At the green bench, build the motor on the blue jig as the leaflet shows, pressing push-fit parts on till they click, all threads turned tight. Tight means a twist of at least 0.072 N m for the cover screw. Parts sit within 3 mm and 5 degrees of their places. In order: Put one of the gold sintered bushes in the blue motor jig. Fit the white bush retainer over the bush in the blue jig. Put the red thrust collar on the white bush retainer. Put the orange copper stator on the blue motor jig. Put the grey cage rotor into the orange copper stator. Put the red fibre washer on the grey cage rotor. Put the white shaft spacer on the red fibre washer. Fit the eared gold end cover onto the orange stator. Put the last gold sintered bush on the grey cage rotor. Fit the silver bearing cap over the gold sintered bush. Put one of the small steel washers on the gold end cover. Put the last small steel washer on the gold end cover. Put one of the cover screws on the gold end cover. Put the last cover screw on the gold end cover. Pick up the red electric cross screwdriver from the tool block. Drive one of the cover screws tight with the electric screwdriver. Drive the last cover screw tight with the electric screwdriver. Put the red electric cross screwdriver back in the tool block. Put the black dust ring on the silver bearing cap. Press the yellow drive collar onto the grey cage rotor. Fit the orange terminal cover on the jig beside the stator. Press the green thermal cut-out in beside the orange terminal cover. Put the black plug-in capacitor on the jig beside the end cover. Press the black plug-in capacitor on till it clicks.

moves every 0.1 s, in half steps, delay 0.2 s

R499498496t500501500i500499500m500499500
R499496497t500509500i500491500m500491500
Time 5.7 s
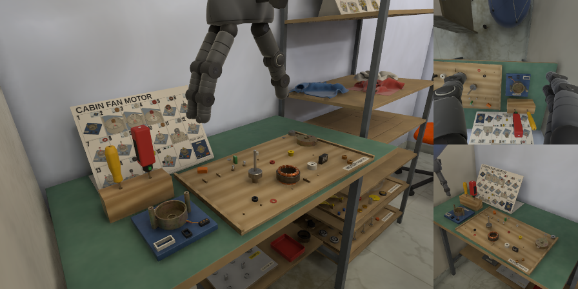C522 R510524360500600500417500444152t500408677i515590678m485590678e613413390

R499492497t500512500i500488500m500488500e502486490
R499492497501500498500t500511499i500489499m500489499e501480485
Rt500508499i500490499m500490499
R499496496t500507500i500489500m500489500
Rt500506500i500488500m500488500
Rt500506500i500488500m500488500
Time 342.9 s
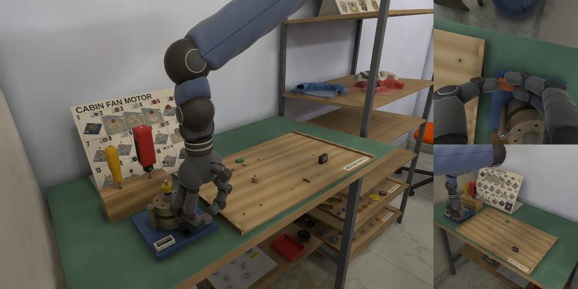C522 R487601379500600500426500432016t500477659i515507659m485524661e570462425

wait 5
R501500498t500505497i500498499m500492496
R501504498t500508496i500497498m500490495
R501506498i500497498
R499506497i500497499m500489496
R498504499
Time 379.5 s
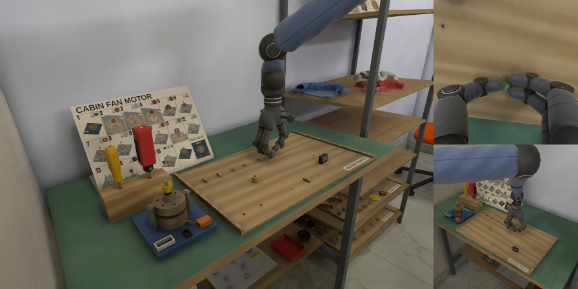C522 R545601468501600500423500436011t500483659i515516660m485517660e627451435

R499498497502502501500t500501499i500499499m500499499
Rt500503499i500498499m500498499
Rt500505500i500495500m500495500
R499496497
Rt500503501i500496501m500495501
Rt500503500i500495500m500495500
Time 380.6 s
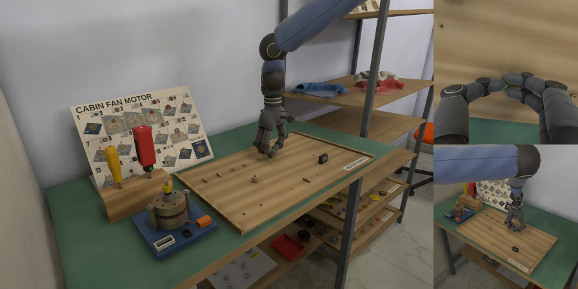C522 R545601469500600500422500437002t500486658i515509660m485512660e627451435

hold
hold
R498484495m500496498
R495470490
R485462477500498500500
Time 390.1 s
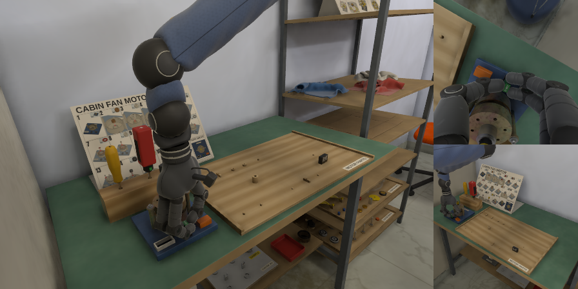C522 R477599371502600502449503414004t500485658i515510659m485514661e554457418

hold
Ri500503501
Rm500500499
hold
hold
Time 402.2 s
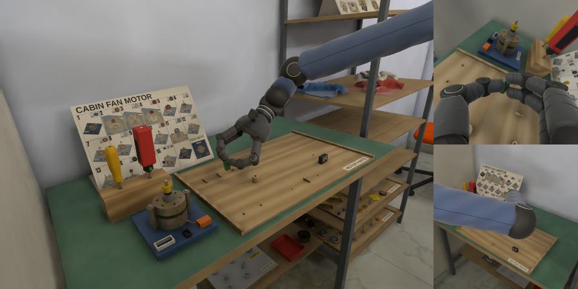C522 R503587424430553452432469566001t500487658i515508659m485512660e658495422

R498544493498516512500
R498538495500508506500
R497526497
R498516495
R498506495
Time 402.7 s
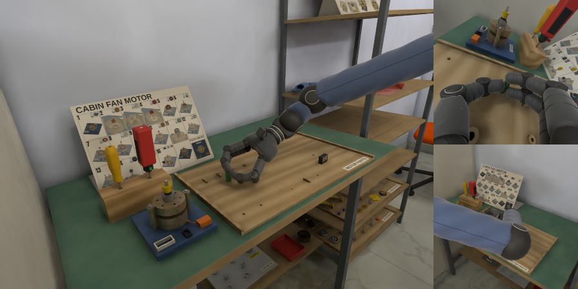C522 R503598424420544460444466575001t500487658i515508659m485512660e663506416

hold
hold
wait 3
R498498495
hold
hold
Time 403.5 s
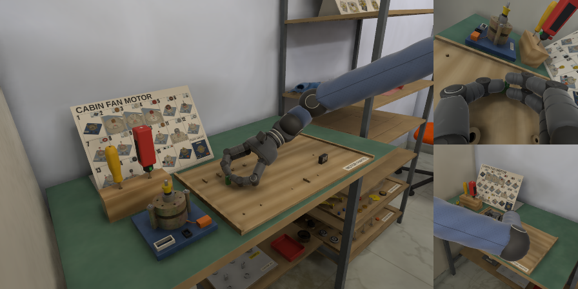C522 R503599424420544460444466575001t500487658i515508659m485512660e663506416

R499496497
hold
hold
R499500497
hold
R501500498
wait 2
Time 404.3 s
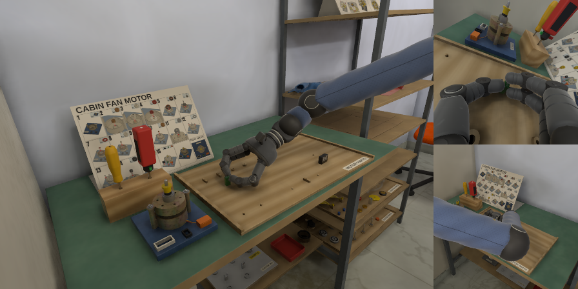C522 R502600424420544460444466575001t500487658i515508659m485512660e662507415

hold
R499498496
R499500497
hold
hold
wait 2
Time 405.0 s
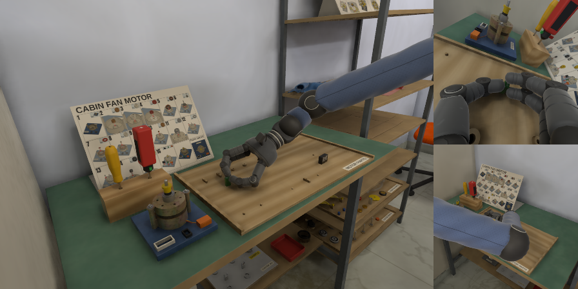C522 R503600424420544460444466575001t500487658i515508659m485512660e662507415

R499498496
hold
hold
hold
R501498498
R501500498
hold
R499498497
hold
hold
R499498497
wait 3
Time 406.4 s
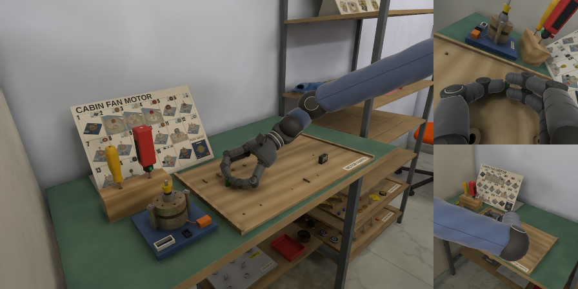C522 R502601424420544460444466575001t500487658i515508659m485512660e662507415

hold
R501500498
hold
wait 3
Rt500501500m500498499
R499498496t500499500m500499500
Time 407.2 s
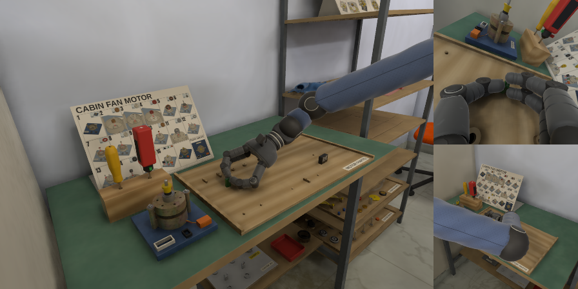C522 R503601424420544460444466575001t500487658i515508659m485512660e662507415

Rt500498500i500502500m500502500
Rt500497500i500503500m500503500
Rt500496500i500505500m500505500
Rt500496500i500507500
Ri500506501
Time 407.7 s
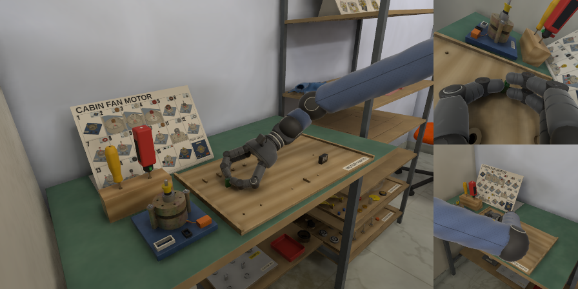C522 R503601424420544460444466575005t500484658i515510659m485514660e662507415

hold
Ri500502501
hold
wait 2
R503488499
R506476500501500498500
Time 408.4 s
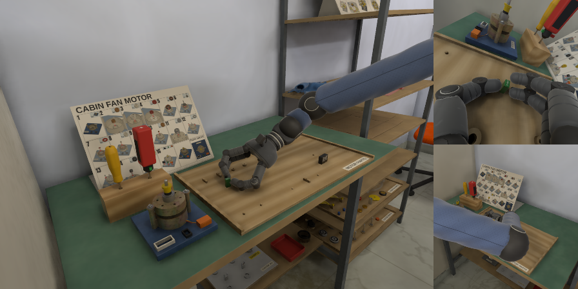C522 R503601424420544460444466575014t500481658i515517660m485517660e662507415

R506468502503500492500
R503468499506502483500
R495474496512504468500e487450525
R491476495516506457500i500501500e466442534
R488476493520506446500e437436543
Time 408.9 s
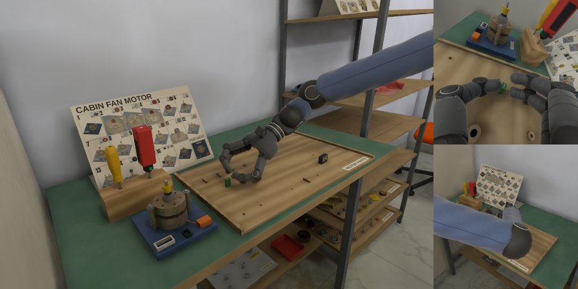C522 R504596424425555464441469575014t500481658i515517660m485517660e663500418

R490480492524504441500e408434547
R488480493527502438500
R488480493527500438500
R486480493528498442500
R488482493526496446500
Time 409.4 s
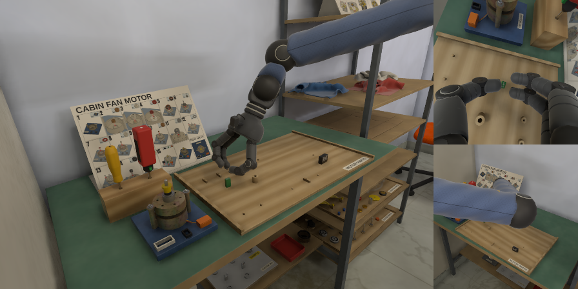C522 R502592424461590482433486573014t500481658i515518660m485517660e639484429

R489486494523496453500e351450512
R491490495518496462500e368446505
R496498494514496473500e396454500
R498504495509498482500e429468497
hold
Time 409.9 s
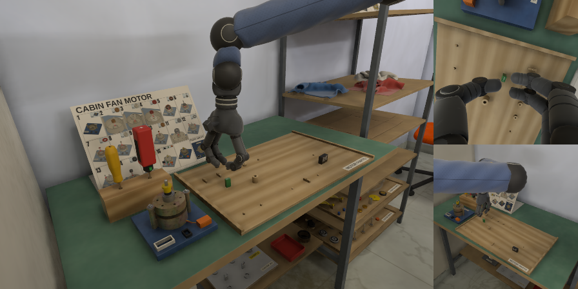C522 R500590424495600498428498570014t500481658i515518660m485517660e607471432

hold
R501498498501498498500
hold
hold
R501508496m500499499
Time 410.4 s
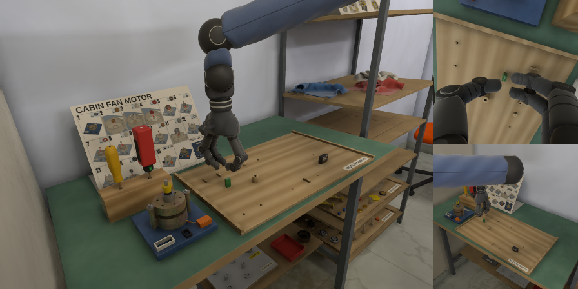C522 R500590423500600500428500569014t500481658i515518660m485517660e602469432

R504518495t500502500i500498500m500498499
R504528495t500500501i500500501m500499500
R503530497t500502500i500499500m500499500
R501530496t500500501
R499526496
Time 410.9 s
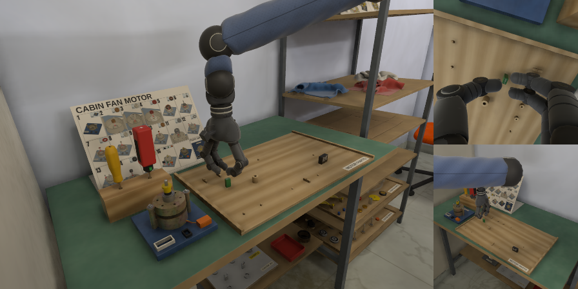C522 R501596423500600500428500569012t500482659i515517660m485516660e602473431

R499518497
R499510497
R499504497
Rt500500499
hold
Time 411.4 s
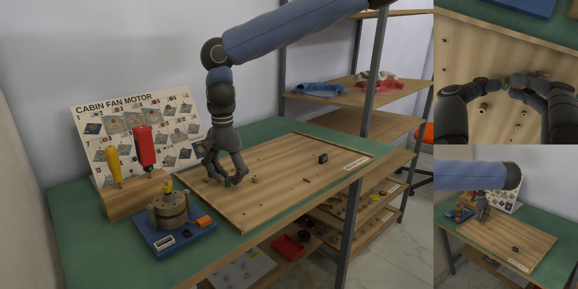C522 R501601423500600500428500569012t500482659i515517660m485516660e601476431

R501496496501498498500
hold
hold
hold
R499496497501500503500t500502499i500498499m500499499
Rt500503500i500497500m500497500
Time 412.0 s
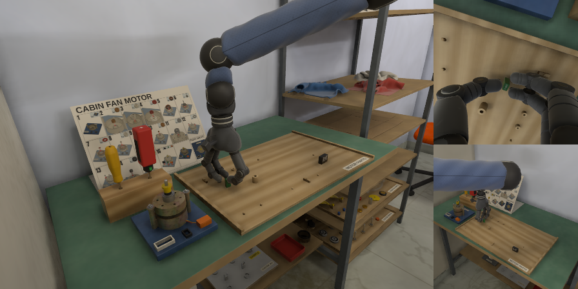C522 R501601423501600500427501568012t500482658i515517660m485516660e601476431

Rt500504500i500495500m500496500
R499498496t500504501m500496501
Rt500504500i500495500m500496500
Rt500504500i500495500m500495500
Rt500499500i500495500m500500499
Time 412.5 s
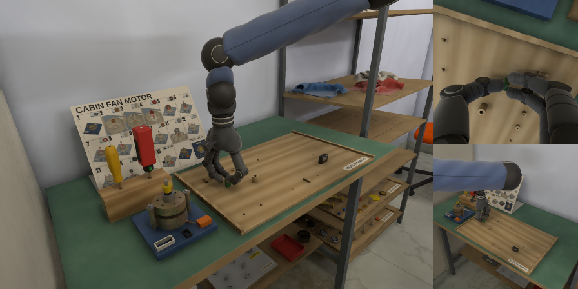C522 R501601423500600500427499568003t500487659i515512660m485512660e602476431

Rt500501499i500500499m500498499
Rt500502498i500500499m500497498
Ri500501499
Rt500503499m500496499
hold
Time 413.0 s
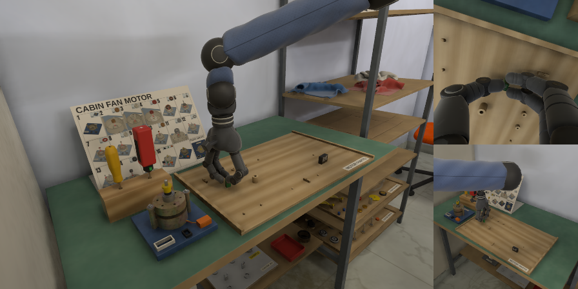C522 R501601423500600500427499568001t500487659i515509659m485512660e602476431

Rt500503498
Ri500499500m500496498
hold
R499496497
R499484496500498500500
R498468493500492500500
R490452479500480500500
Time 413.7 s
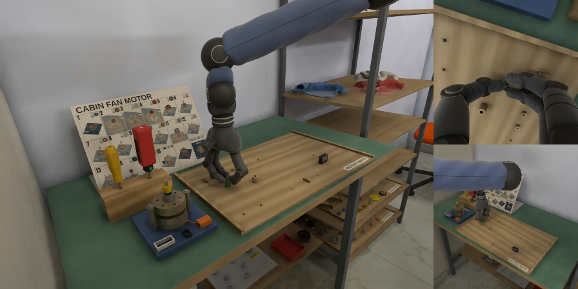C522 R501600423500600500427500568001t500487659i515508659m485512661e602475431

R482446462501466498500e480462503
R473448439501452498500e452436502
R465454426501438498500e441436498
R461462420500432500500e439454493
R464472419498428499500e442470489
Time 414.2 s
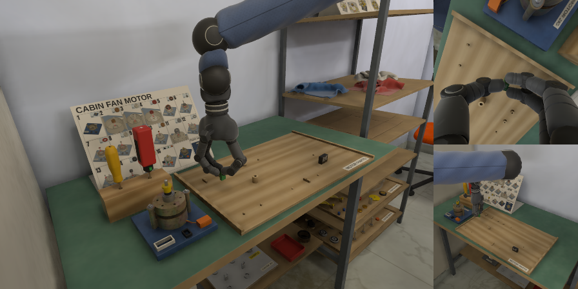C522 R496588411500600501407499537001t500487659i515508659m485512661e594462432

R466476419498426499500e441474487
R466478419498426499500
R464480419500426500500
R461486415500426500500
R459498413498430499500e427492473
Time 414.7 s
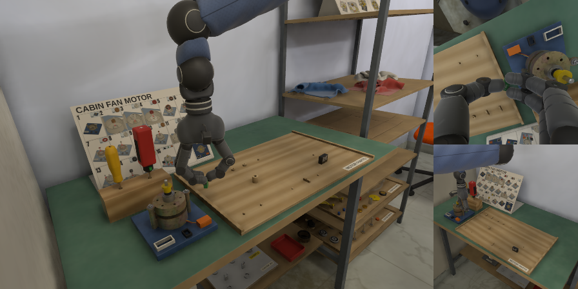C522 R486582390500600501405500470001t500487659i515508659m485512661e578455428

R463512416498434499500e429496472
R469532433500444500500
R481548453500458500500
R490546475500474500500
R497538490500486500500e498544495
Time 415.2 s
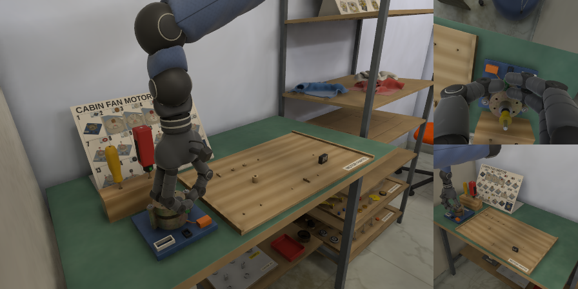C522 R477588372500600500435501424000t500487659i515508659m485512661e561456421

R499520496499494502500e510536502
R501506496
hold
hold
R501504496
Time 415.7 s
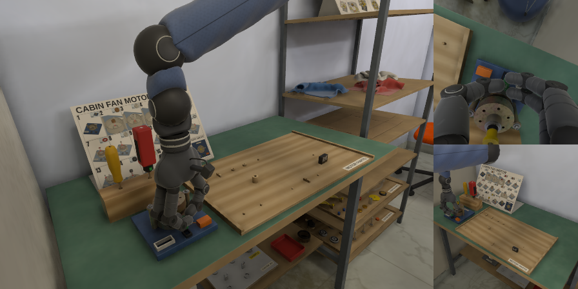C522 R477594371500600500440500420001t500487659i515508659m485512661e560462421

R506510496499498502500
R506510496
R501508496
hold
hold
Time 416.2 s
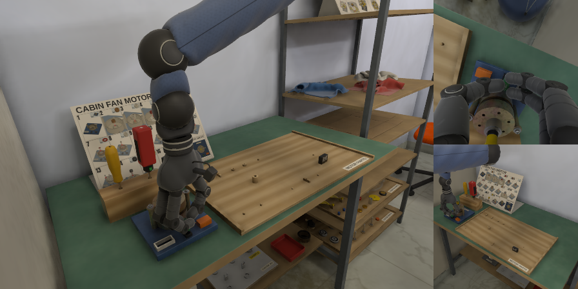C522 R478596370499600500441499419001t500487659i515508659m485512661e562463421

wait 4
R501498498
hold
hold
hold
R501500496
hold
R501500496
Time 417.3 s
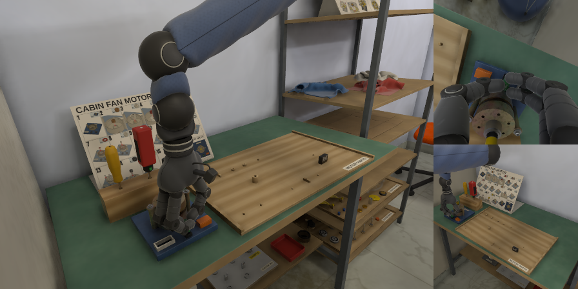C522 R478596370499600500441499419001t500487659i515508659m485512661e562464421

R501500498
R499502497
hold
hold
hold
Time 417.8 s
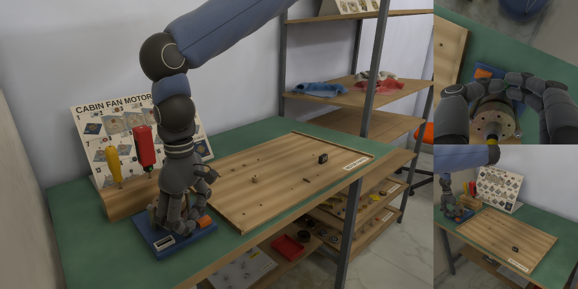C522 R478597370499600499441499419000t500487658i515508659m485512661e562464421

hold
R499498497
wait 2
R499496496
hold
R499496497
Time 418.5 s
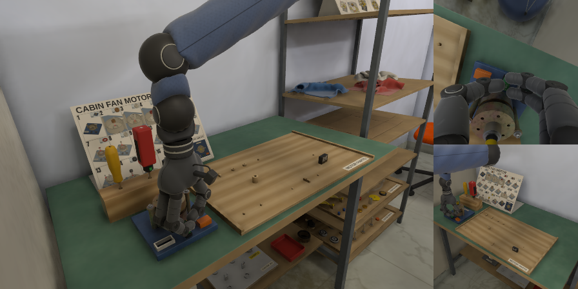C522 R478597370499600500441499419000t500487658i515508659m485512661e562464421

R499496497
hold
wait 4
R499500497
hold
hold
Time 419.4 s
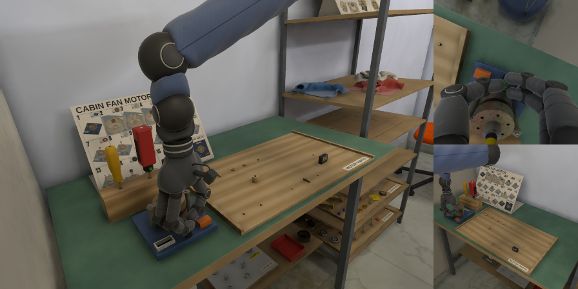C522 R477597370499600500441499419000t500487658i515508659m485512661e562464421

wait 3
R501500496
hold
R499500497
R499500497t500502499m500495497
hold
hold
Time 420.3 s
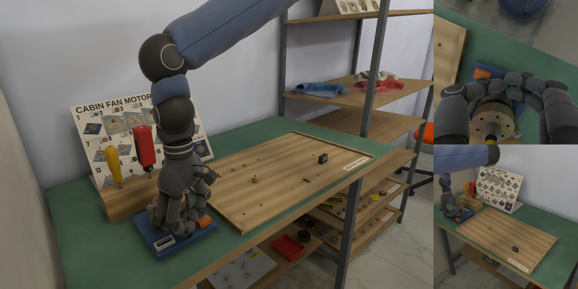C522 R477597370499600500441499419000t500487658i515508659m485512661e561465421

hold
R499500497
R499502497
R501502498
R501502498
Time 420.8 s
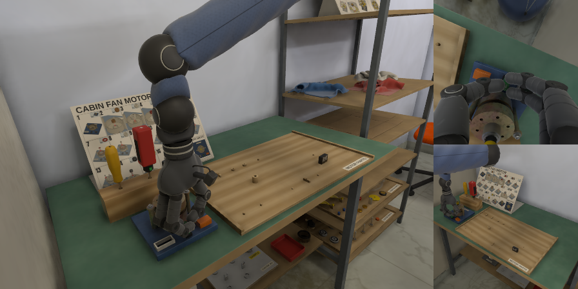C522 R477598370499600500441499419001t500487659i515508659m485512661e561465420

R499502497
R499502497
hold
hold
Rt500501500m500498499
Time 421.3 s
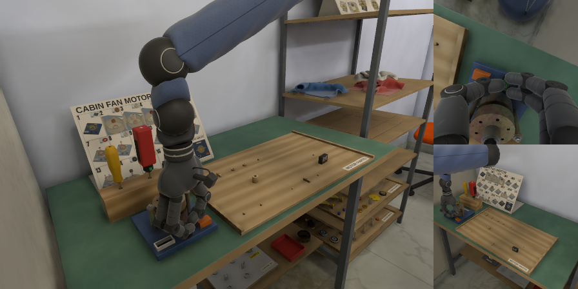C522 R477599370499600500441499419001t500487659i515508659m485512660e561465420

Rt500501500m500499500
Rt500498500i500502500m500502500
Rt500497500i500503500m500503500
Rt500495500i500505500m500505500
Rt500497500i500506501
Ri500505501
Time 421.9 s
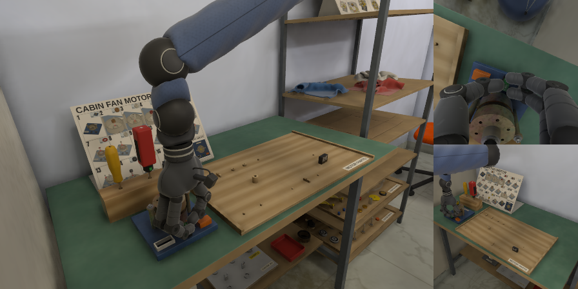C522 R477599370499600500441499419005t500484659i515510659m485514660e561466420

Ri500504501
hold
hold
hold
R501486498
R498478495
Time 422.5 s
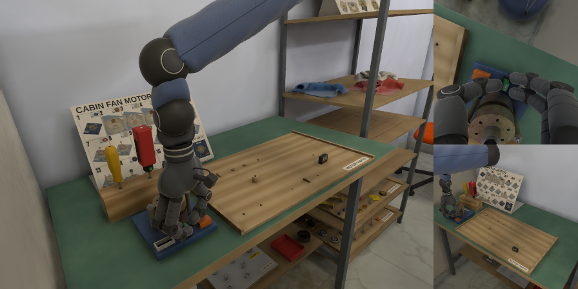C522 R477599370499600500441499419012t500482659i515516660m485517660e561466420

R486480491
R476492485501500498500
R478502485
R487508489
R496508494
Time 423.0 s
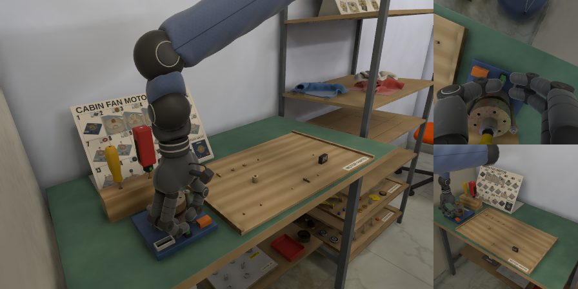C522 R475596369499600500441499419012t500482659i515516660m485517660e559464419

R499506497
R501506498
R501508498
R499510497
R499510497t500498502
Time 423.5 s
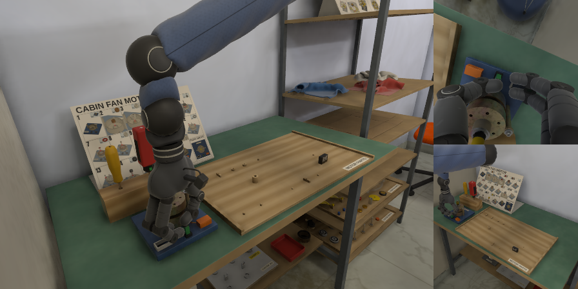C522 R473598368500600500441500419011t500483657i515516660m485517660e557466418

R499512496t500497503
R501514496500500500500t500496504
R501516496t500496505
R501518496t500495506
R501520496t500495507
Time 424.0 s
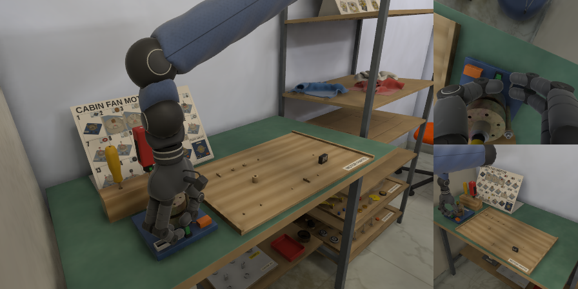C522 R473599368500600501441501419010t500484655i515516660m485517660e556466418

R501522496t500494508
Rt500493509
Rt500492510
Rt500491511
hold
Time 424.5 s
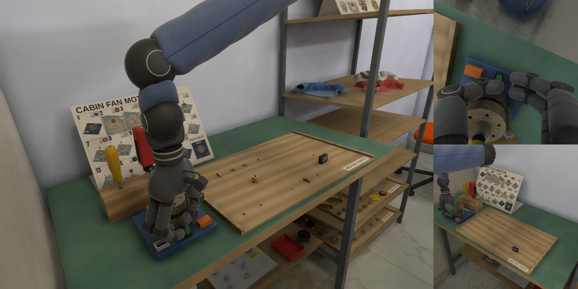C522 R473599368500600501441501419009t500485654i515516660m485517660e556467417

R500520494t500490512
R501506496t500489512
R505488498t500483512i500506500m500505499
R519472511t500472509i500514501m500513500
R539462527497502501500t500472505i500513500
R564464545499506502500t500487498e574470538
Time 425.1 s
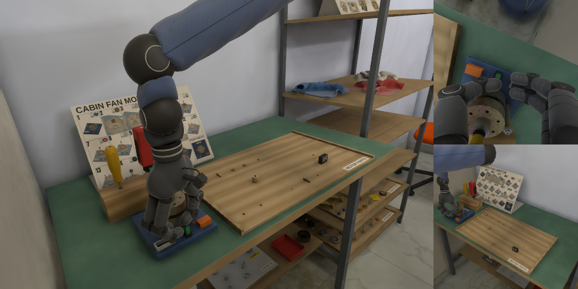C522 R474596369500600501441501419028t500471665i515522660m485522660e558464419

R582474560500508500500t500505494
R590484569500510500500t500511494
R592490570498510499500t500509495
R593492572499510497500e610488532
R593492572501512498500t500502499e607480527
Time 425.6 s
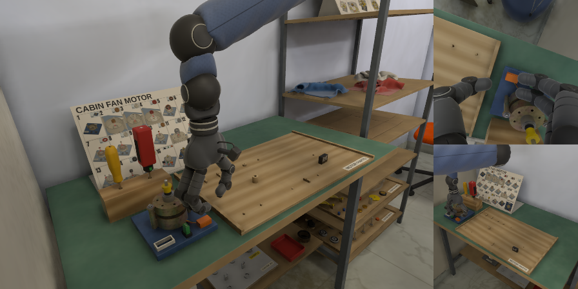C522 R496590385499600500435500424041t500466660i515530660m485530661e583459429

R591492572501512498500e611486522
R593492570501512498500e611488517
R595492573500514500500e613488512
R595492573500514500500e612488507
R593488572500514500500
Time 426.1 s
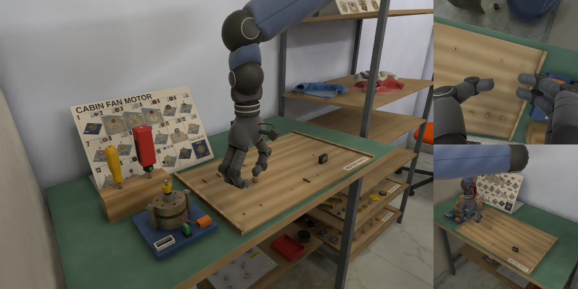C522 R521588405500600500427500432039t500468659i515530660m485530661e613454435

R592492568501514498500
R593492572501514498500e603488493
R593492572501512498500e598488489
R591492572501512498500e599494485
R593492570500512500500e596494482
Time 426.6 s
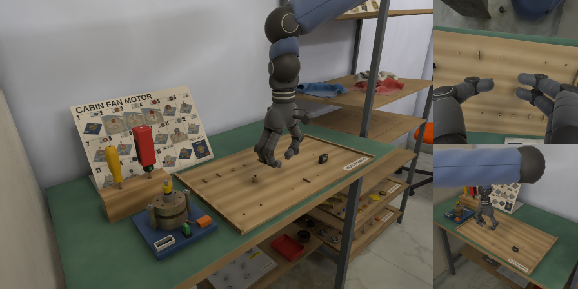C522 R544586423500600500420500441039t500468659i515530660m485530661e637451434

R592490570502512501500e593490479
R591490572503512499500e582494479
R590492569501510498500e571496479
R585496565501508498500e565502479
R571502556500506500500e551502483
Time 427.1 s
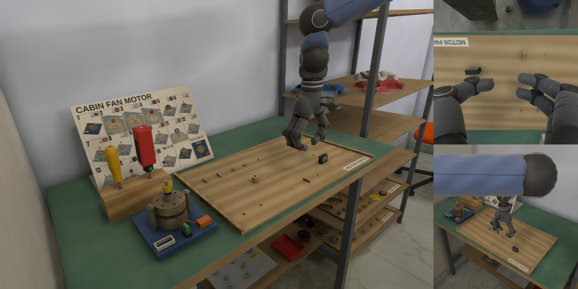C522 R572585445500600500413500450039t500468659i515530660m485530661e666449428

R559514543500506500500e534508489
R535520528
R517526511503502499500
R506518502
hold
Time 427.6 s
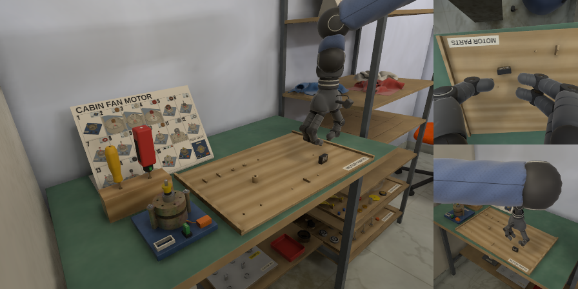C522 R585589456500600500411500454039t500468659i515530660m485530661e674450425

hold
hold
hold
R499506497e500516500
R498518499
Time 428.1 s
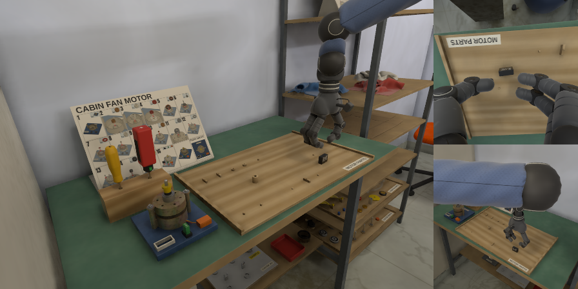C522 R585590456500600500411500454039t500468659i515530660m485530661e675450425

R499526497
R498526499
R499530496
R499524497500500500500
R499518497
